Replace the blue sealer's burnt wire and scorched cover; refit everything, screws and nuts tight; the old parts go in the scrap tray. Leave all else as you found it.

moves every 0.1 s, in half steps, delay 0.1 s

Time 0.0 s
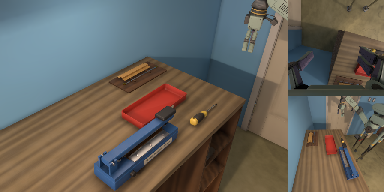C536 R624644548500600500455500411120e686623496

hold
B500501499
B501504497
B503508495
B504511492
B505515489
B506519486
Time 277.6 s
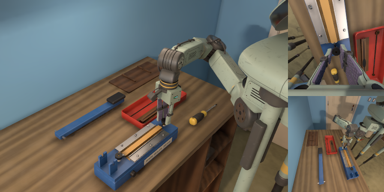C536 R526679460500600500459500591022e579637530

R500500500500614500500e533436489
R500500500500616500500e532436486
R500500500500614500500e517466493
R500500500500614500500e506492499
R502500501500614500500e503496500
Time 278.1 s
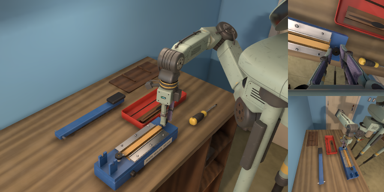C536 R525679460500600500561500580022e585625528

R502500501500616500500e502502501
R502500501500618500500e504496501
R502500501500616500500e504494498
R502500501500614500500e502502501
R502502501500614500500e499506502
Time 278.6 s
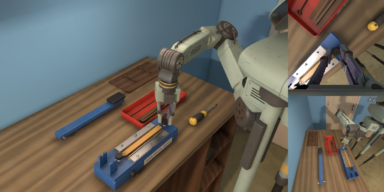C536 R525680460500600500599500485022e585625527

R503502500500616500500e501498498
R503502500500616500500e500502500
R503502500500614500500e496508502
R503502500500614500500e500502500
R503502500500616500500e498502499
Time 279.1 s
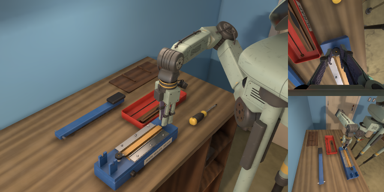C536 R525680460500600500533500406022e585625528

R504502498501614498500e494506501
R502502497500616500500e497502500
R502502497500614500500e500498500
R502502497500616500500e498498499
R502502497498614499500e501498498
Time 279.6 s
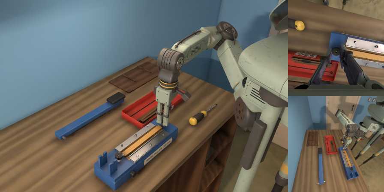C536 R525680460500600500433500426022e585625528

R500502497498616499500e501498498
R500502497498616499500e506486495
R500502497500608500500e501494498
R500502497500568500500
hold
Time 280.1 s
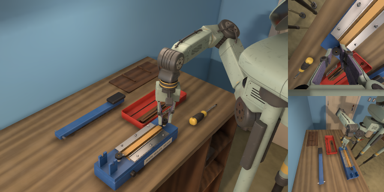C536 R526680460500600500402500518022e586623527

hold
hold
R500500500500500500500
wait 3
R498500499498450499510
R500502497498400499500
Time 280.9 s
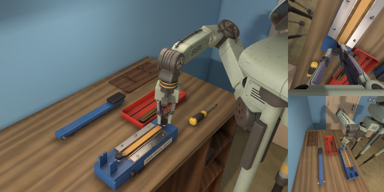C536 R526680460500600500402500519022e585625528

R500502497500378500500
R500502500500380500500e479534505
R500500500500380500500e489518502
R500500500500378500500e496504499
R500500500500382500500e498498499
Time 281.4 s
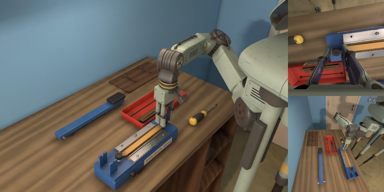C536 R526680460500600500440500420032e580635530

R500500500502380501500e498498499
R500500500500382500500e501494498
R500500500500378500500e497506500
R499500502500380500500e497506500
R500500500500378500500e501496498
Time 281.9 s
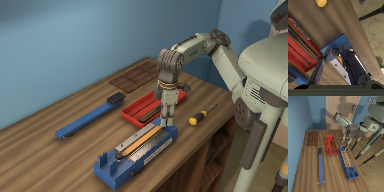C536 R525680460500600500546500411032e580636530

R500500500500382500500e504490498
R500500500500382500500e499504502
R500500500500382500500e499504502
R500500500500380500500e499506502
R500500500500380500500e502502501
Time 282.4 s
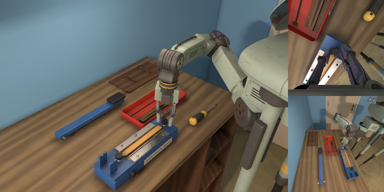C536 R525680460500600500600500503032e580635530

R500500500500380500500e504496501
R500500500500382500500e499504502
R500500500500380500500e499504502
R500500500500380500500e504496501
R500500500500380500500e499506502
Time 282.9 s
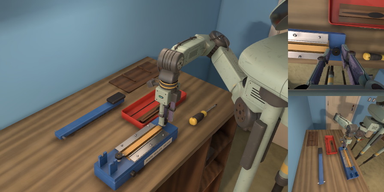C536 R525680460500600500541500591032e580635530

R500500500500380500500e499506502
R500500500500394500487e496510502
R500500500500480500500
R500500500500570500500e521460495
R500500500500612500500e533436489
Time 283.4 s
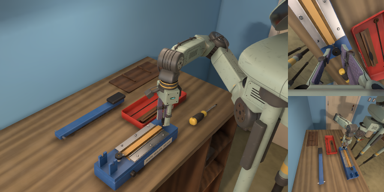C536 R525680460500600500480500598023e581633530

R500500500500622500500
R500500500500622500500e520460490
R501500498500620500500e505488496
R501500498500622500500e501494498
R501500498500620500500e499500502
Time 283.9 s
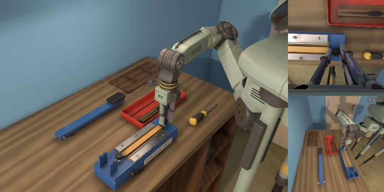C536 R525680460500600500579500561022e585625527

R501500498500622500500e496504502
R501500498500620500500e498498499
R501500498500622500500e501496498
R501500498500620500500e499504502
R501500498500618500500e498504503
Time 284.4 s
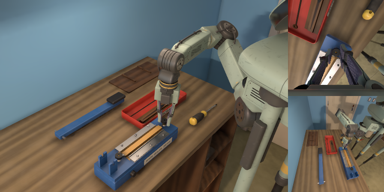C536 R525680460500600501589501454022e585624527

R501500498499618502500e501496498
R500500497499620502500e500500500
R500500497500620500500e496506502
R500500497500622500500e500498500
R500500497499618502500e503498500
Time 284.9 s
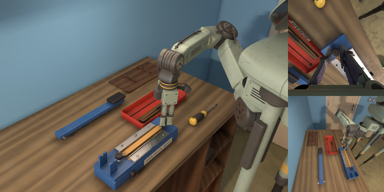C536 R526680460501600501498501400022e585624527

R500500497499620502500e500506503
R498500499499618502500e502502501
R498500499498620499500e503498500
R498500499499622502500e502504501
R498500499499622502500e508488496
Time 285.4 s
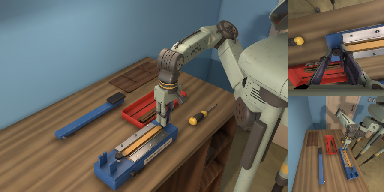C536 R526680460501600500409501458022e585624527

R498500499500610500500e506490499
R498500499500572500500e499502502
R500500500500526500500
hold
hold
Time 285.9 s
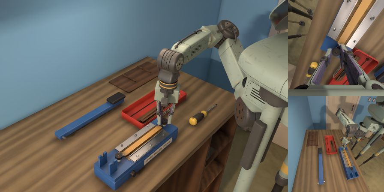C536 R526680460500600500403500522022e586623527

R500500500500448500510
R500500500500400500500
R500500500500382500500
R500500500500382500500e480540508
R500500500500380500500e488524503
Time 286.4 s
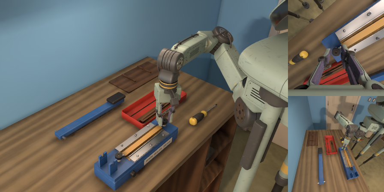C536 R526680460500600500411500455032e580634530

R498500499500378500500e496502499
R500500500500380500500e500494497
R500500500500380500500e498500499
R500500500500378500500e500498500
R500500500500378500500e497504500
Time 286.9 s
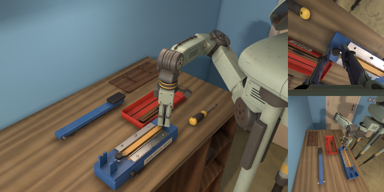C536 R525680460500600500503500400032e580635530

R500500500500380500500e497504500
R500500500500380500500e503496500
R500500500502380501500e504490498
R500500500502378501500e500500500
R500500500500378500500e500502500
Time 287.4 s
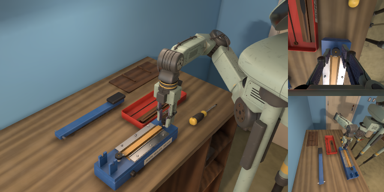C536 R525680460500600501591501459032e580635530

R500500500500380500500e500504500
R500500500500382500500e500502500
R500500500500382500500e503496500
R500500500500378500500e499506502
R500500500500380500500e499506502
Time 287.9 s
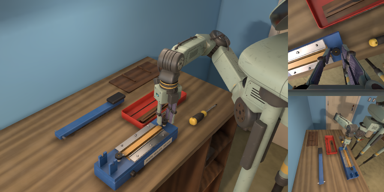C536 R525680460499600500577500564032e580636530

R500500500500380500500e503496500
R500500500500380500500e498502499
R500500500500380500500e497506500
R500500500500394500487e494512501
R502500501500480500500
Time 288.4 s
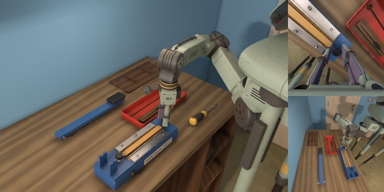C536 R525680460500600499477500597032e579637530

R500500500500570500500e519460494
R500500500500612500500e528438488
R500500500500620500500e532432483
R500500500500622500500e519456487
R500500500500622500500e502490497
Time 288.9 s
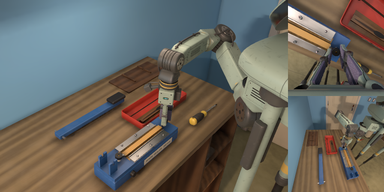C536 R525680460500600500544501590022e585625528

R500500500500622500500e498500499
R500500500500620500500e498498499
R500500500500622500500e497504500
R501500498500622500500e497500500
R501500498500620500500e501494498
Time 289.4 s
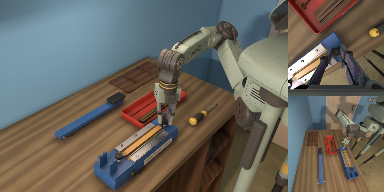C536 R525680460500600500600501498022e585625527

R501500498500620500500e500498500
R501500498500622500500e499502502
R501500498500620500500e500498500
R501500498500618500500e499502502
R501500498499618502500e500506503
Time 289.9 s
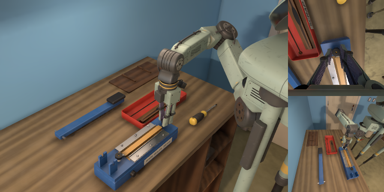C536 R525680460500600501541501409022e585624527

R501500498499620502500e503498500
R501500498499622502500e503498500
R500500497498622499500e499504502
R500500497498622499500e500500500
R500500497499620502500e503498500
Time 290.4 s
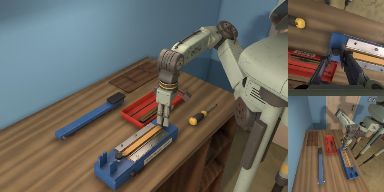C536 R526680460501600500437501423022e585624527

R500500497499622502500e502504501
R500500497499620502500e508488496
R498500499499614502500e513476492
R498500499500570500500
R498500499500526500500
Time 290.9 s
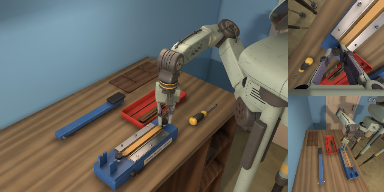C536 R526680460500600500402500517022e587621526

hold
hold
R498500499499450502510
R498500499500400500509
R498500499500378500500
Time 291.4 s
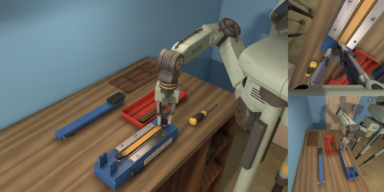C536 R526680460500600500400500498025e584626528

R500500500500378500500
R500500500500378500500e483538507
R500500500500380500500e493510500
R500500500501382498500e497500500
R500500500500378500500e501494498
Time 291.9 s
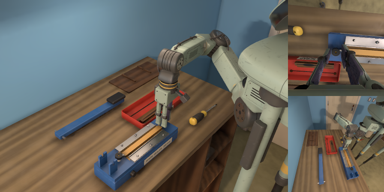C536 R525680460500600500459500409031e580635530

R500500500500380500500e497504500
R500500500500382500500e497504500
R500500500500380500500e503496500
R502500501500382500500e504494498
R500500500500382500500e500500500
